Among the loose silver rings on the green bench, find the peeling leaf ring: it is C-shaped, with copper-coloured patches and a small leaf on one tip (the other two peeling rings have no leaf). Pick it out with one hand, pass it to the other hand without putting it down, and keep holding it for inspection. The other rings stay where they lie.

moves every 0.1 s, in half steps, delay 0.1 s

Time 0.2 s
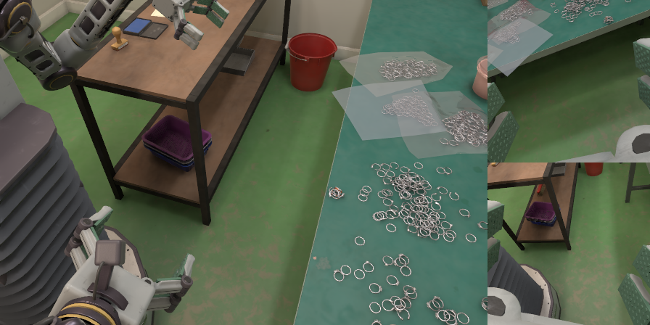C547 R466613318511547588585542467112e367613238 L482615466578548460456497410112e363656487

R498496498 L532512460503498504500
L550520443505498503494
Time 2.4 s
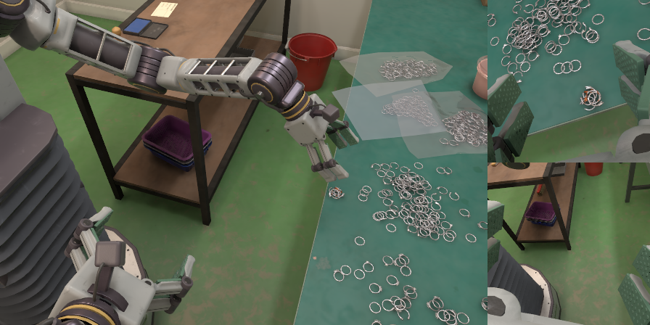C547 R466613318511547588585542467112e367613238 L554647390567571479463507408087e439641462

L505526491500500500500
L498512500
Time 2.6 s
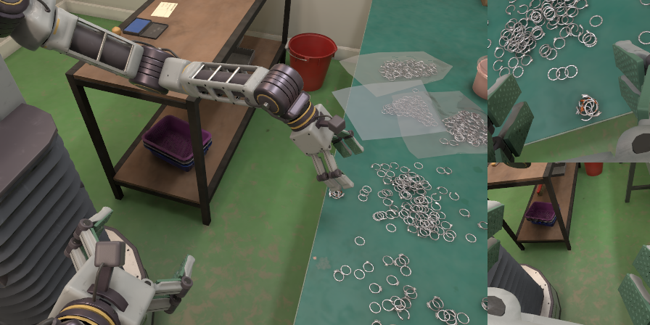C547 R466613318511547588585542467112e367613238 L555651388567571479463507407087e441640460

hold
hold
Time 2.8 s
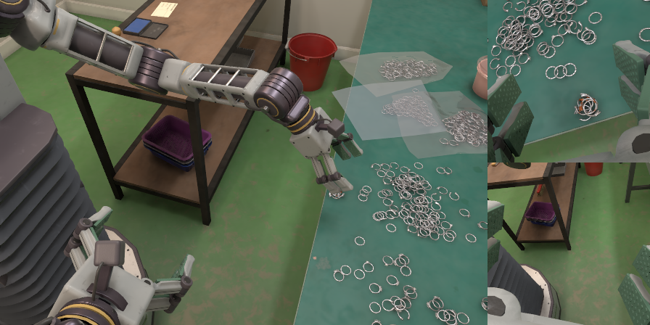C547 R466613318511547588585542467112e367613238 L555652388567571479463507407087e441640460

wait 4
L496494501
hold
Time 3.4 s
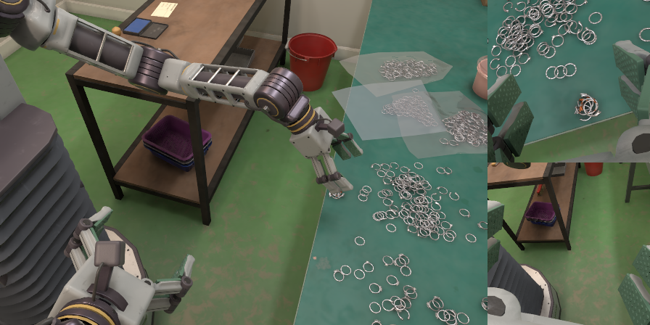C547 R466613318511547588585542467112e367613238 L555652388567571479463507408087e441640460

hold
hold
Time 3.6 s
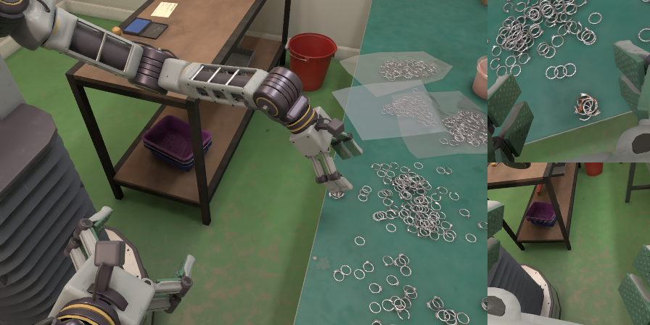C547 R466613318511547588585542467112e367613238 L555652388567571479463507408087e441640461

L498500500500500500493
L498504500500500500478
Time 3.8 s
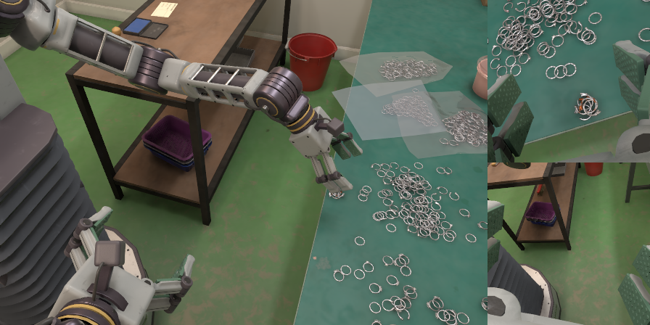C547 R466613318511547588585542467112e367613238 L555652388567571479463507407087e441640461

L498512498
L497516496500502500473
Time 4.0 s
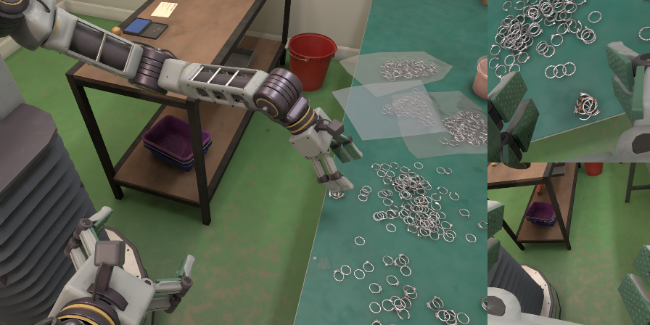C547 R466613318511547588585542467112e367613238 L555653388567571479463507407068e441640461

L497520496
L498520498500502500477
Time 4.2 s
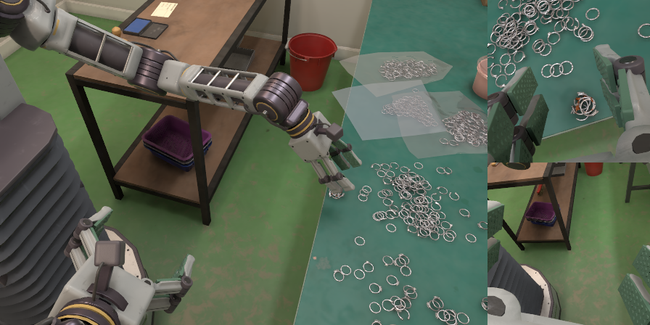C547 R466613318511547588585542467112e367613238 L555655387566571478462507408051e440641460

L498520498
L498518498500502500490
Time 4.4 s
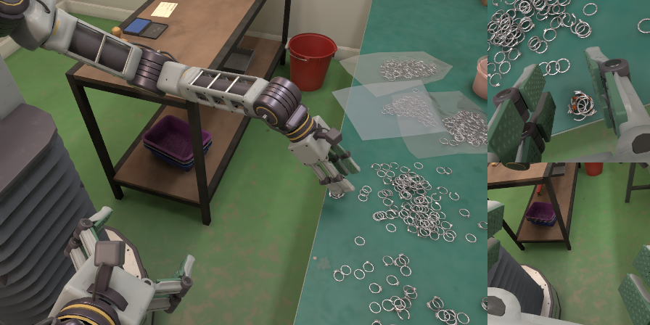C547 R466613318511547588585542467112e367613238 L555658387566572478461507408035e440642460

L498518498
L498514498
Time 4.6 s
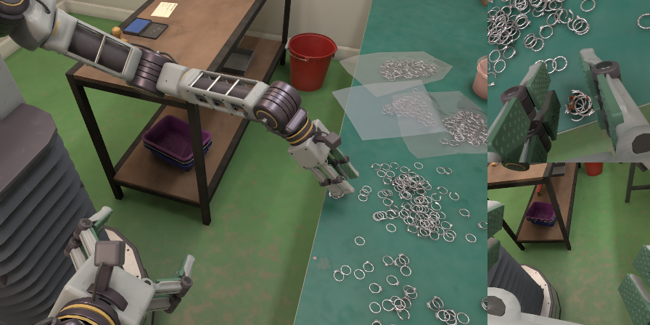C547 R466613318511547588585542467112e367613238 L555660387566572478461507408031e439642460

L498512498
L498510500
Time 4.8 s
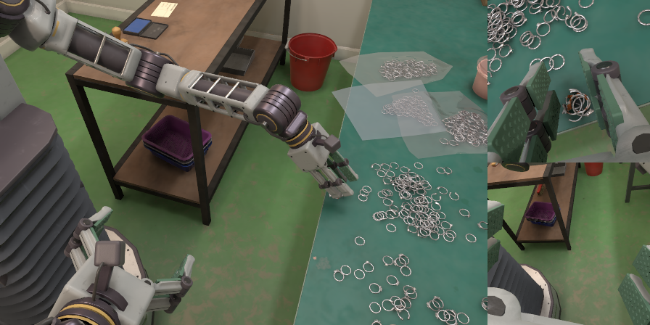C547 R466613318511547588585542467112e367613238 L555662386566572477461507408031e439642460

L498508502
L498504502
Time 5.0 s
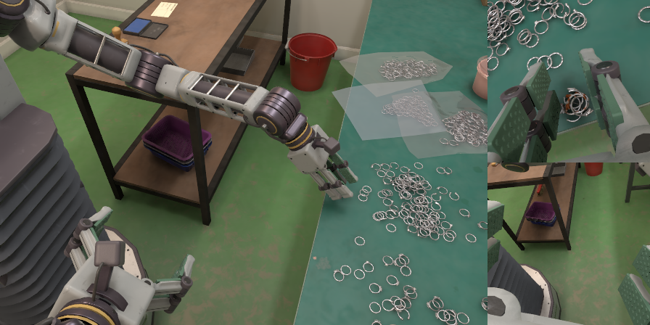C547 R466613318511547588585542467112e367613238 L555664386566572477461507408031e439643460

hold
hold
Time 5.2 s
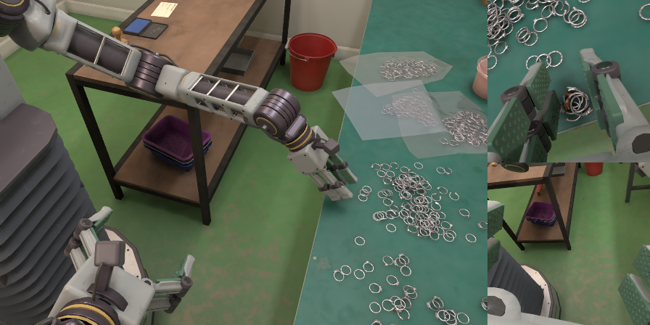C547 R466613318511547588585542467112e367613238 L555664387566572477461507408031e438643460

L498496500
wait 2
L498498500
L498500500498502500494
hold
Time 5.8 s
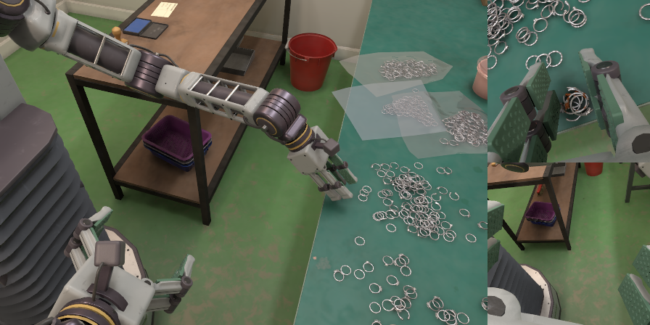C547 R466613318511547588585542467112e367613238 L555664386566572477461507408031e438643460

L500498500500500500500
hold
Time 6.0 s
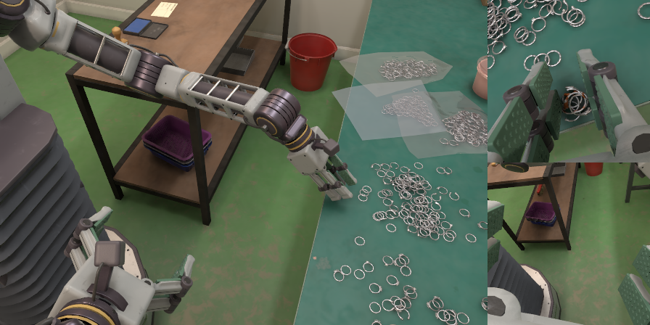C547 R466613318511547588585542467112e367613238 L555665386566572476460506409025e438643460

L498496500
hold
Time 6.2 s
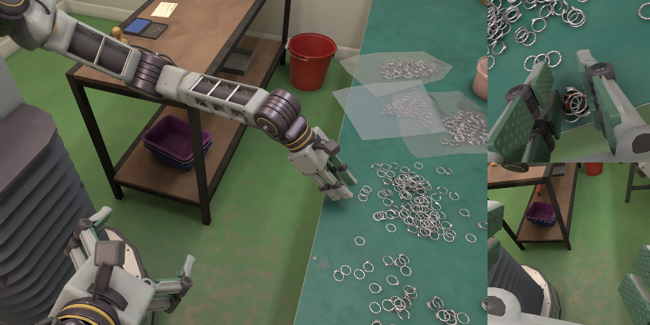C547 R466613318511547588585542467112e367613238 L555665386566572477460507409025e438643460

L498496502500500498494
hold
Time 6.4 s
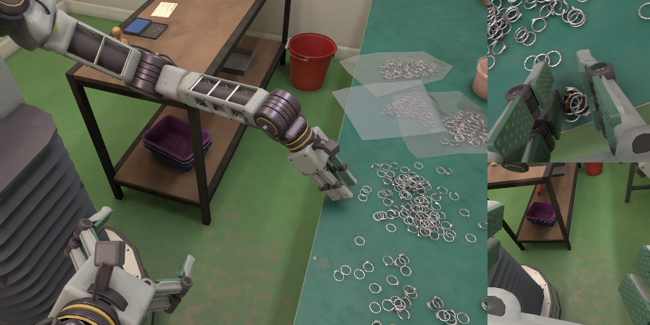C547 R466613318511547588585542467112e367613238 L555665386566572477460507409025e438643460

L498498500500500500500
L498498500500500500494
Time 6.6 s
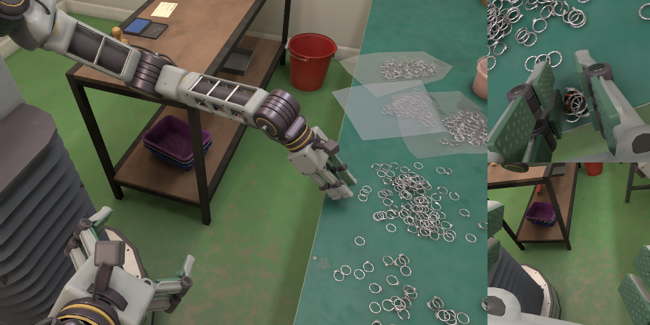C547 R466613318511547588585542467112e367613238 L555665386566571477460507409023e438643460

hold
hold
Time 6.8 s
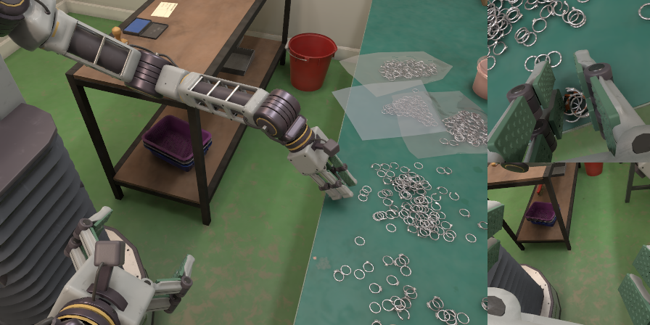C547 R466613318511547588585542467112e367613238 L555665386566571477460507409022e438643460

L498496500
L498492500
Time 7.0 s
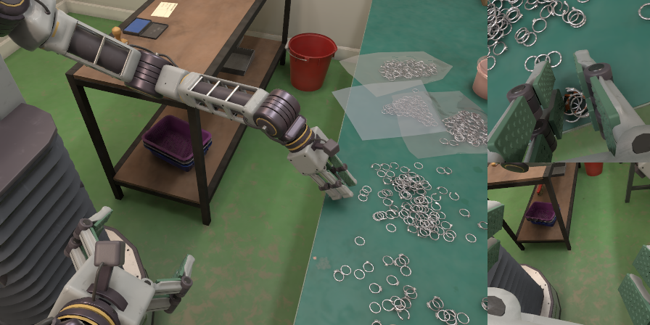C547 R466613318511547588585542467112e367613238 L555665386566571477460507409022e438643460

L498486500
L498480500
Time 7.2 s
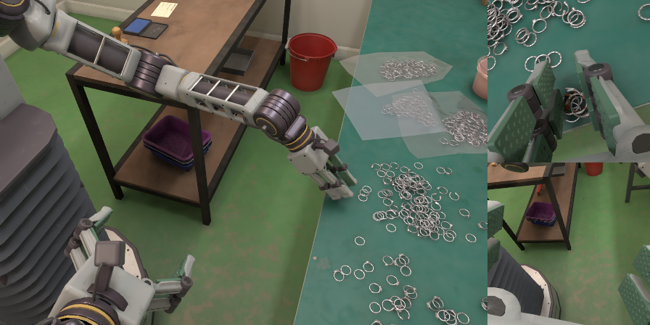C547 R466613318511547588585542467112e367613238 L555664386566571477460507409022e438643460

L498472498
L499464494
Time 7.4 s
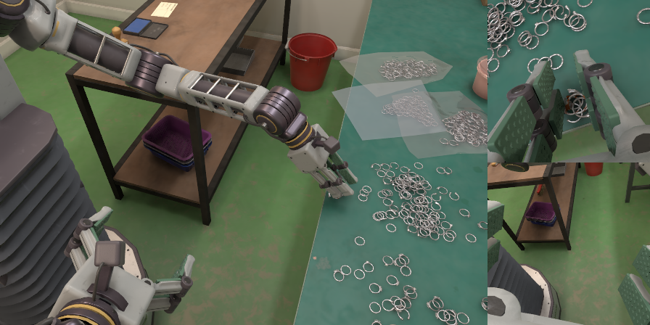C547 R466613318511547588585542467112e367613238 L555662386566571477460507409022e439643461

L500454486
L500450478
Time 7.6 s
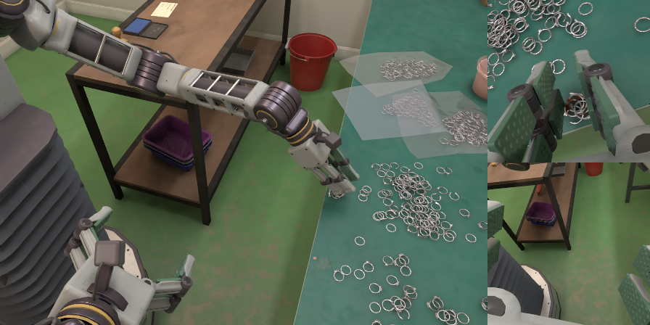C547 R466613318511547588585542467112e367613238 L555658385566571477460507409022e440642460

L499458478
L499472482e516486487
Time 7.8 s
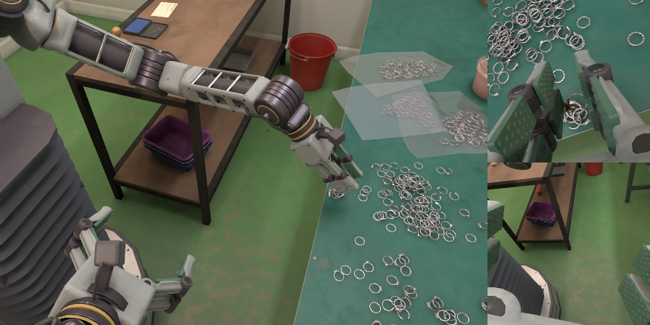C547 R466613318511547588585542467112e367613238 L555653383566571477460507409022e441640459

L499486492e511488494
hold
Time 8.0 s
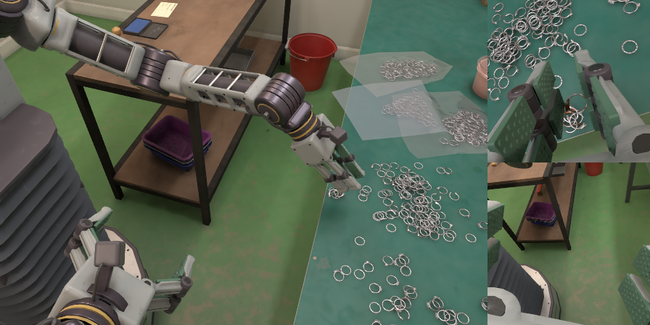C547 R466613318511547588585542467112e367613238 L555651381566571477460507409022e443639457

hold
hold
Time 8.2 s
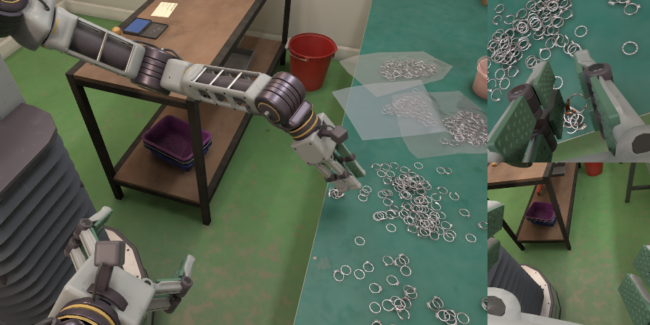C547 R466613318511547588585542467112e367613238 L555651381566571477460507409022e443638458

R504500501 L497494494494500503500
R513502504498502498492 L496492486489500506500
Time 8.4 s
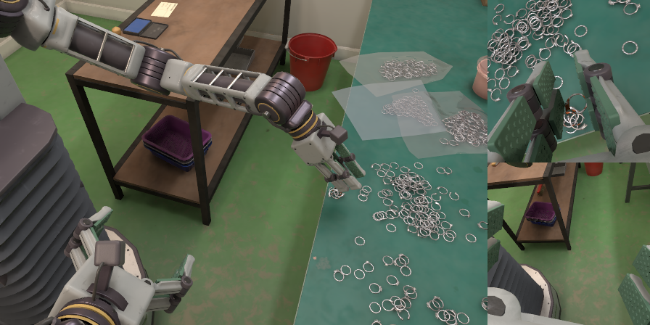C547 R466613318511547588585542467112e367613238 L555651381566571476460507409022e443638458

R525508506497504494500 L493490479480502511500
R538512508497506492486 L492488473472504515500
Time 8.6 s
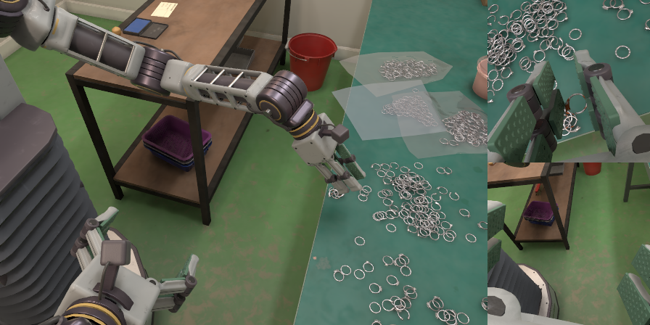C547 R468614318512548587585541466106e368613238 L555651379564572473460501408022e443638457

R550516508494508491500 L491486471468504517500
R558518511494510491490 L491486469466504518500
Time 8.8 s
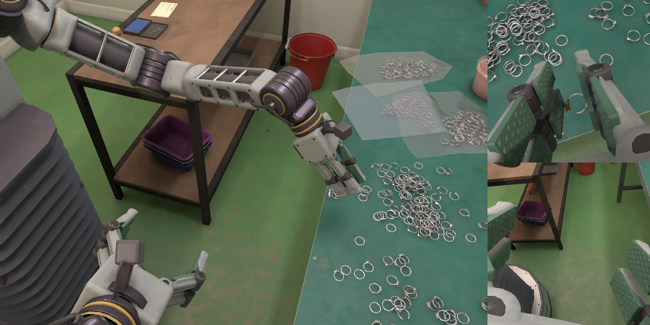C547 R473615319515548586585538464097e370614240 L554649376559572463459488410022e443639456

R560520511492510489500 L491486467466504516500
R560520511492510489490 L491486469468504515500
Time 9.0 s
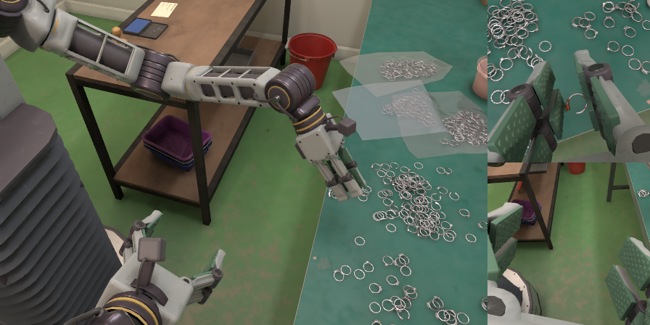C547 R480618320520550585585534460088e374614241 L553648372553571453459474413022e443639454

R560518511494510489500 L491484469468504517500
R562518510494510489491 L491484467466504518500
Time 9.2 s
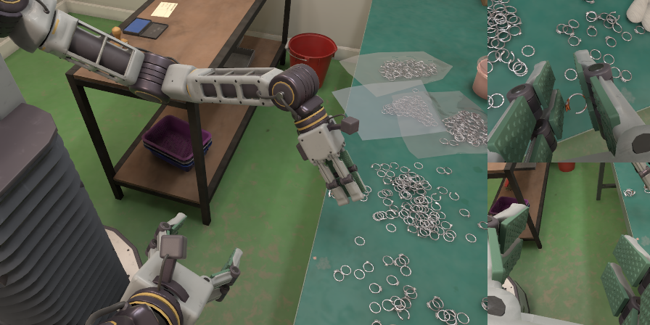C547 R487620321524551582585530456080e377615244 L553647369549567444459461417022e443640452

R560520511492510489500 L491484467466504516500
R560520511492510489491 L491486467468502517500
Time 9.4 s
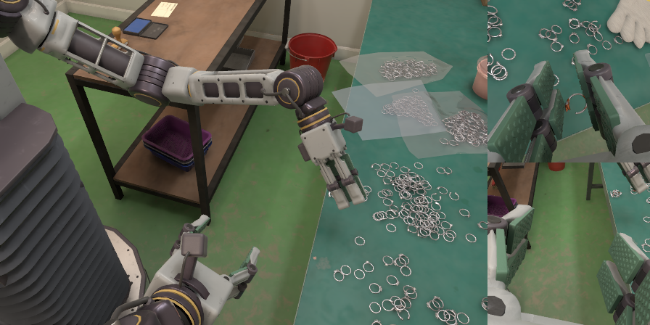C547 R494622322529552580584526453072e381615246 L552646365543563435461448424022e443641450

R560520511494510489500 L491484469468502517500e499510466
R560518509494510489491 L491484469468504515500e498510464
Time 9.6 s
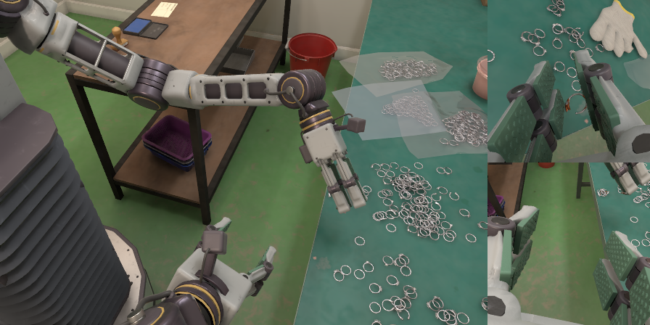C547 R500625323533553578584521450064e385615249 L551645362539558428464437431022e443642448

R560520511492510491500 L491486469466504516500
R562518510492510489490 L491486469466504518500
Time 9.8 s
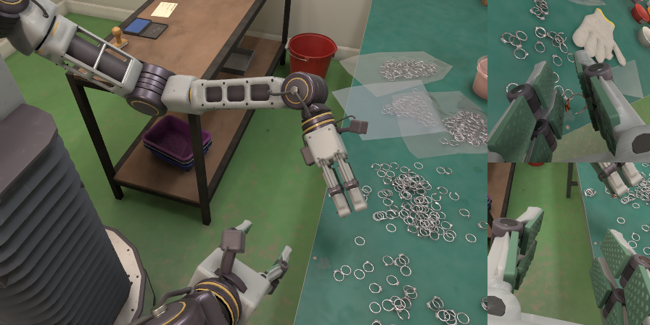C547 R507628324538553576583517447056e388616252 L551643358534550421467427439022e442643444

R562518510494510489500 L491486467468504517500
R560518511494510489491 L491484467468504515500
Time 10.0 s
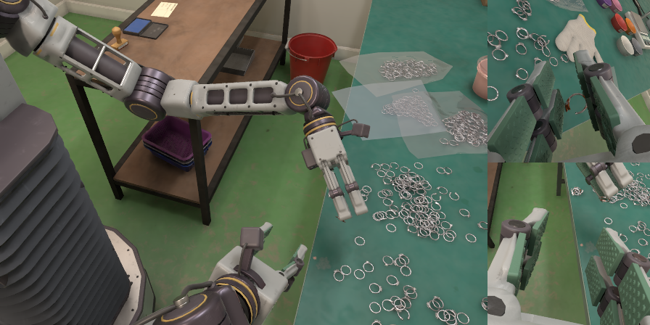C547 R514630326542554573582513444048e392616255 L550642355530542414472418450022e442644441

R560520511492512489500 L491482467466502516500
R560520509492512489493 L491484469466502518500
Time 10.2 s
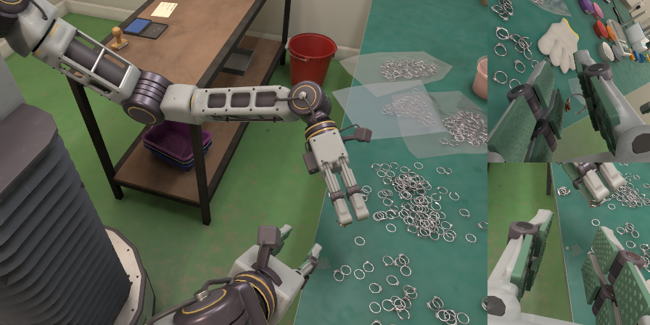C547 R521632327546554571580509441040e396616259 L549641351526533409476411460022e441645438

R554516508494510491500 L491484469468504517500
R544512507495508493500 L491484471470504515500
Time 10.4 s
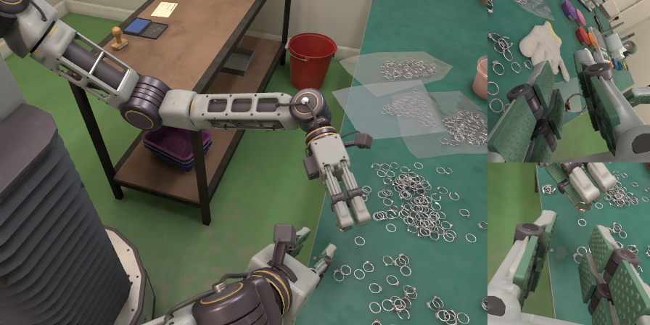C547 R527635328551554567578504438034e399615263 L548639348524524406482406472022e440646435

R529508505497506494500 L492486477476502512500
R517502503499504496500 L494490485485502506500
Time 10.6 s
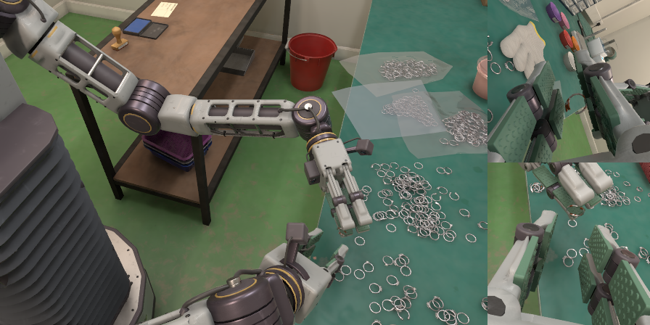C547 R532636329554553565577502436034e402615266 L548638345521514403487402483022e440646431

R506500499 L495494495492502503500
hold
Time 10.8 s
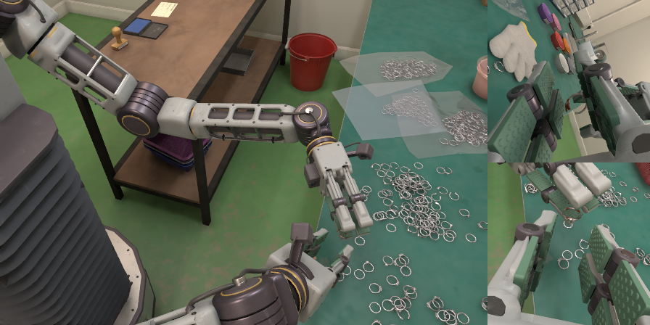C547 R534637329555553565576501435034e403615268 L547638344520510403489401487022e439646429

R496496501498500498500
R496496501
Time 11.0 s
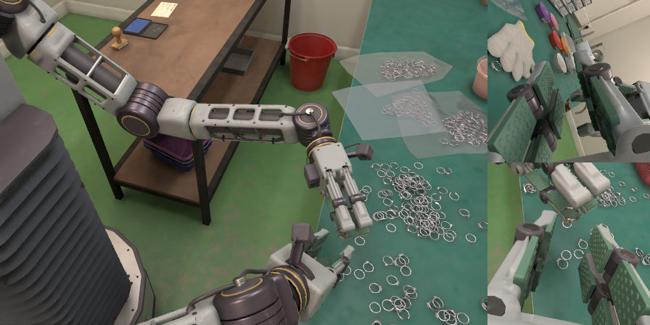C547 R534637329555553565576501435034e403615268 L547638344520510402489401488022e439646429

R498496500500500500500
hold
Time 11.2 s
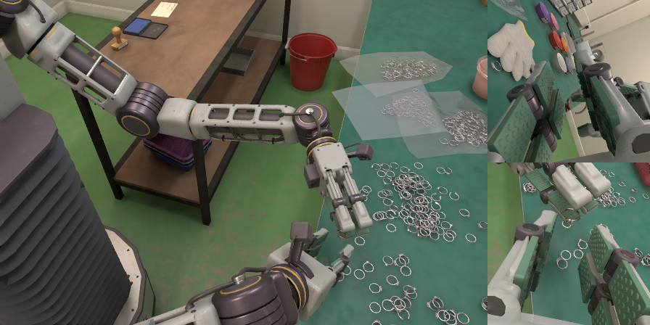C547 R534637329555553564576500435034e403615268 L547638344520510402489401488022e440646429

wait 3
R496494501
R494494499
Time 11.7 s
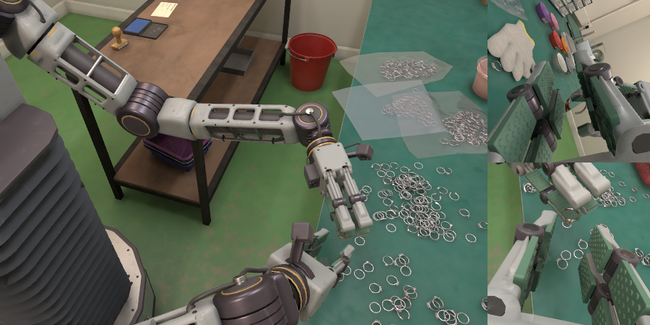C547 R534637329555553564576500435034e403615268 L547638344520510402489401488022e440646429

R494494499
hold
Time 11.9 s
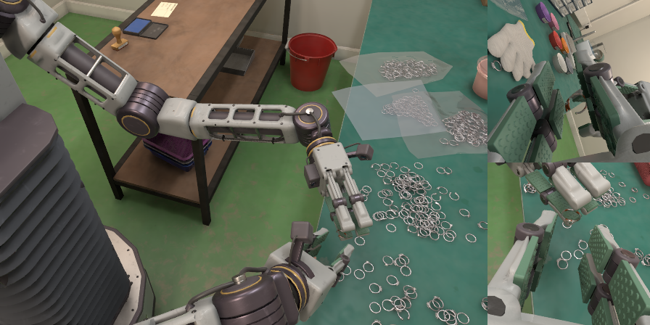C547 R534636329555553564576500435034e403615268 L547638344520510402489401488022e440646429

hold
R501500504
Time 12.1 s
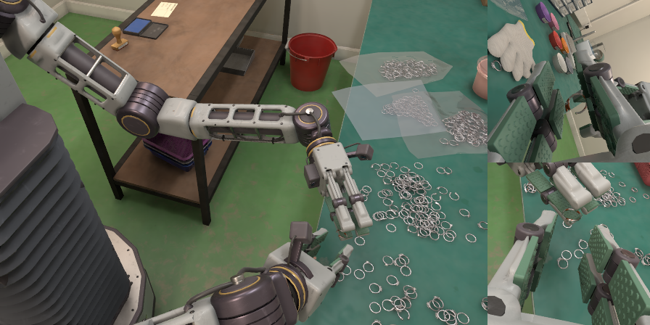C547 R533636329555553564576500435034e403615267 L547638344520510402489401488022e440646429

R501502508
R504506515
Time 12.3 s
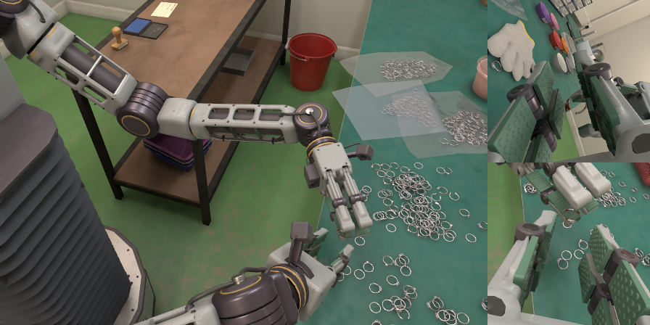C547 R534637329555553564576500435034e403615268 L547638344520510402489401488022e440646429

R509510519
R509512519
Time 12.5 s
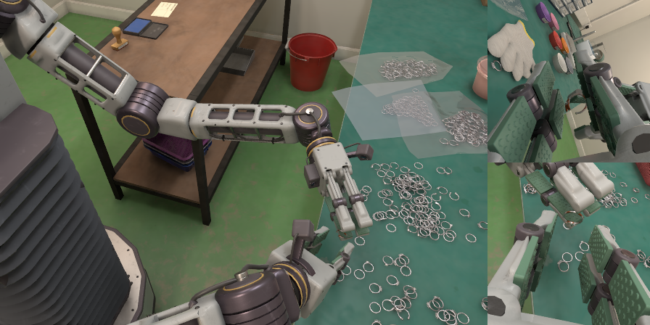C547 R535638331555553564576500435034e404615269 L547638344520510402489401488022e440646429

R509510517
R506508513
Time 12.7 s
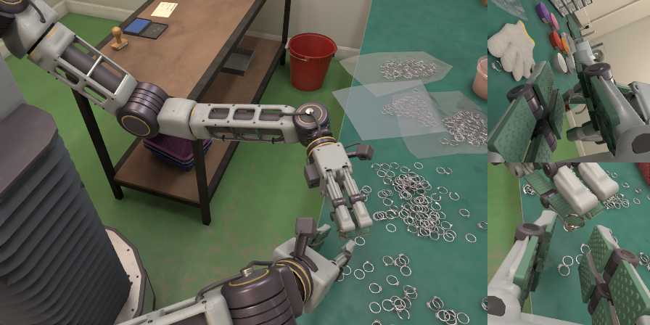C547 R536640333555553564576500435034e405615271 L547638344520510402489401488022e440646429

R506506511
R503502508
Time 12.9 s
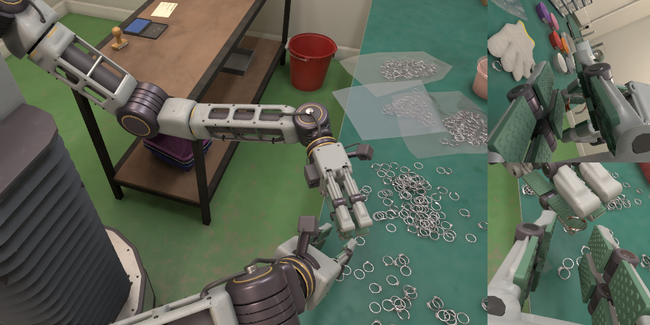C547 R537641334555553564576500435034e406616273 L547638344520510402489401488022e440646429

R501500504
hold
